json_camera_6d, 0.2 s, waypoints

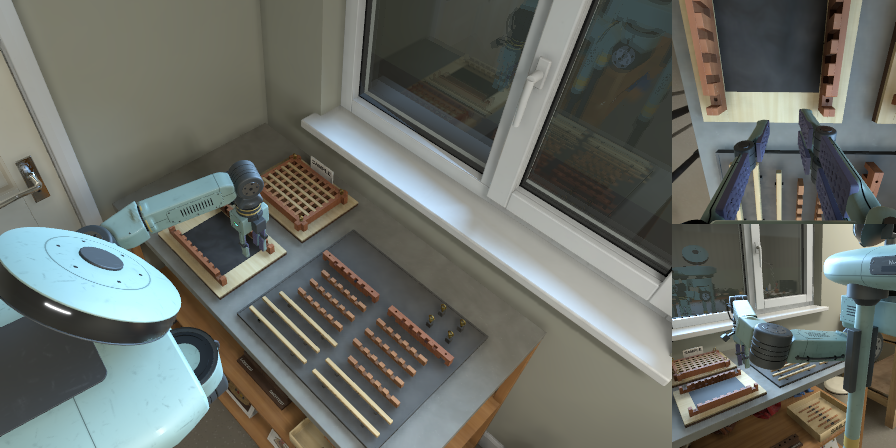R -222 59 1479, -4 67 75, 72 -50 49, 32. Base. Camera 1250, 4 -66 -75
{"arm": {"position": [-0.222, 0.059, 1.479], "rotation": [-0.694, -0.557, 0.455, 0.718, -0.497, 0.487], "gripper": 0.032}, "base": [0.000, 0.000, 0.000]}

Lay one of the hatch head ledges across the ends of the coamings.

{"arm": {"position": [-0.166, 0.066, 1.476], "rotation": [-0.694, -0.555, 0.459, 0.719, -0.500, 0.483], "gripper": 0.032}, "base": [0.000, 0.000, 0.000]}
